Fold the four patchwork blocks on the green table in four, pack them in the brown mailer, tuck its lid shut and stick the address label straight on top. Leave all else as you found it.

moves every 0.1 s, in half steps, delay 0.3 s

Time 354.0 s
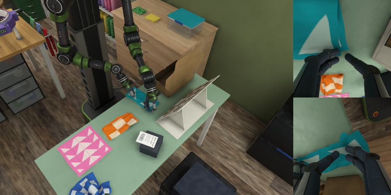C551 R486801503535593504461510592013t500485645i512516647m488514647e376733530 L516801470488597477563489423012t500515645i512485646m488486646e481728575

R491468495t500498500i500507502m500502500 L499466502t500504500i500493501m500496500
R487452490t500498500i500502500 L499448502i500496500
R483444486t500497500i500498498m500502500 L499440506499498497500t500503500i500498499m500496500
R480444482499500502500t500498500m500502500 L497440514499498493500t500502500i500501499
R479450477497500505500t500498500m500502500 L493444528500496488500t500503500i500499499m500497500
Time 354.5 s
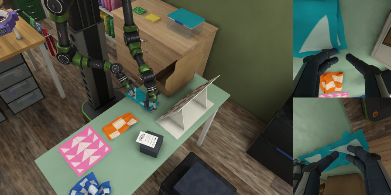C551 R485798503535593505461510592018t500484645i512521649m488515647e375733531 L516798470488597477563489423019t500518645i512480647m488484646e481729576

R476456468494498506500 L492450543500494484500i500499500
R475460463493498508500t500499500i500501500m500502500 L488452558498494483500t500503500i500497500m500497500
R471464458493498508500t500499500m500501500 L484456569498492483500
R468468455493498508500t500499500m500502500 L480462576498492483500t500503500i500497500m500497500
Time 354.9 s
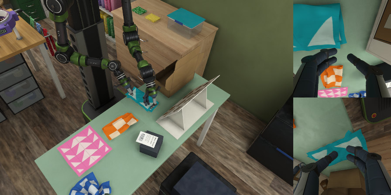C551 R482790500534594504461510592020t500481645i512518647m488517647e372732532 L515789472492597476564486424024t500521645i512480646m488480646e479730579

R464470450493498508500t500499500i500501500m500501500 L478468577500492484500
R462472445492498510500t500498500i500501500m500501500 L473478572498494483500t500503500i500497500m500497500
R461472442494498510500t500499500i500501500 L468486565495494481500i500498500
R462474440494498510500t500498500i500502500m500501500 L464496560491494479500t500502500i500498500m500498500
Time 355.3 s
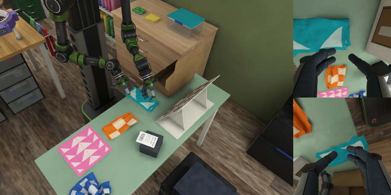C551 R478784493530595501459512591022t500480645i512519647m488519647e371732534 L513782483503597475566479427030t500524645i512477646m488477646e475733590

R462474440492498510500t500499500 L457500556486494476500
R462476440493498508500t500499500m500502500 L453506556482494474500t500502500i500498500m500498500
R461476442493500508500t500499500 L448508556481496473500t500501500i500499500
R461476442493500508500i500501500m500502500 L444510556481496473500t500502500i500498500m500498500
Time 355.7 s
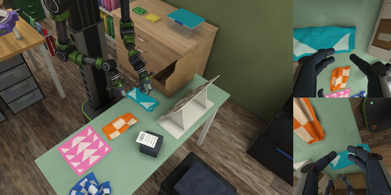C551 R472780483525597499458512590025t500478645i512520647m488520647e372732537 L509780493514595473565471430035t500527645i512474646m488475647e470734603

R463476443492500510500t500499500 L442512555481496473500t500501500i500499500
R465478444492500510500t500499500i500501500 L442516555479494472500t500502500i500498500m500498500
R468478443492502510500 L445518554479494472500t500501500i500499500
R469480441493504508500t500499500i500501500m500501500 L447518550478496474500t500501500i500499500
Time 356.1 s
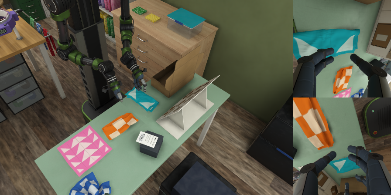C551 R466776474521598496457513589028t500477645i512522647m488522647e374732539 L501782502528589464562455436039t500528646i512473647m488473647e469733617

R469480441493504508500 L449518547478496474500i500499500
R470482440493504508500t500499500i500501500 L452522544479498477500
R470482440492504510500i500501500 L455528544479498477500
R472482439492504510500t500499500i500501500m500501500 L456536542479500479500t500501500i500499500m500499500
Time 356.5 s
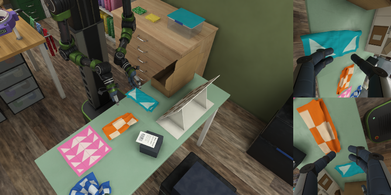C551 R461773464516598492457515589029t500476646i512522647m488523647e377733539 L492784510542579456556439444041t500530646i512472647m488471647e473732626

R474482440493504508500i500501500 L457544540479500479500
R480480441493504508500 L461548538480500482500
R483480445494504506500 L465548533482500483500
R488482452 L470546529485500485500
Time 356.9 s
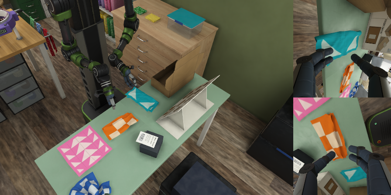C551 R456770454511599488458516589031t500475646i512523647m488523647e382733537 L485789516552568448548426452042t500530646i512471647m488471647e479731628

R493484459496502503500 L476538523486500488500
R496488470 L481528517491500491500
hold
hold
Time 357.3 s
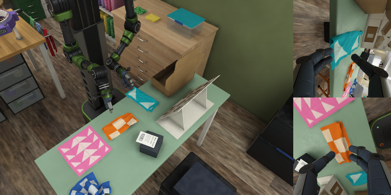C551 R453767446508599485459517590032t500475646i512524647m488524647e386734534 L480796521558557442540418460043t500531646i512470647m488471647e480732622

hold
hold
L499512502497500498500
L497522501494500494500t500499500m500501500
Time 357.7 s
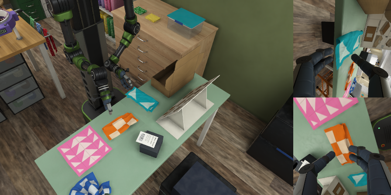C551 R453766442508598484459517590032t500475646i512524647m488524647e388734532 L478799523560553440538415462043t500531646i512470647m488471647e480733619

L496534500490500490500i500501500
L495538497486500488500i500501500
L495536497486500488500t500495499i500504499m500504499
L497528494488500489500t500497500i500503500m500503500
L505518487t500497500i500502500m500502500
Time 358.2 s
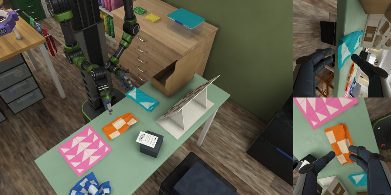C551 R453766442508598484459517590032t500475646i512524647m488524647e388734532 L478802523561550439536414464042t500530646i512470647m488471647e478733616

L513510480496500495500t500493498i500505499m500506499
L520506477t500499500i500500501m500501500
L520502481t500495499i500504499m500504499
L514500487t500501502i500502501m500501501
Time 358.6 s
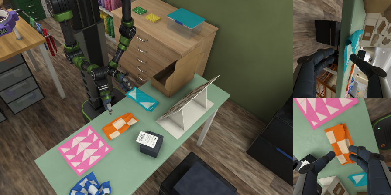C551 R453766442508598484459517590032t500475646i512524647m488524647e388734532 L478807521564542435530409470036t500527645i512473646m488474646e472734608

Lt500496499i500504499m500503499
Lt500502501i500501501m500500501
hold
hold
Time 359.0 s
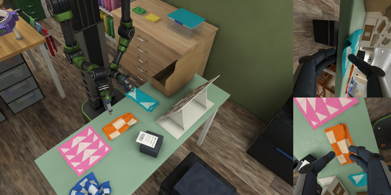C551 R453766442508598484459517590032t500475646i512524647m488524647e388734532 L481807518564541435529409471029t500522645i512476646m488477646e470734606

Lt500498500i500501500m500501500
Lt500493498i500505498m500505498
L500498500t500499500i500502500m500501500
Lt500495499i500505499m500505499
Lt500500501i500501501m500501501
